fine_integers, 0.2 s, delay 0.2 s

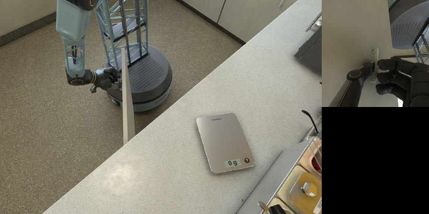R 272 -324 194, 22 71 -67, -96 29 0, 0, tips 0 0 176, 30 14 133, 0 15 133, -30 14 133. Camera 885 -668 1157, -31 37 -88, 69 72 5
27228,-32369,19445,-14228,19217,6318,0,0,-10,17612,3034,1402,13254,0,1488,13277,-3034,1403,13254

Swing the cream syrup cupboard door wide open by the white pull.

22384,-41746,19393,-16312,17865,7232,0,0,67,17603,3034,1412,13245,0,1513,13274,-3034,1412,13245
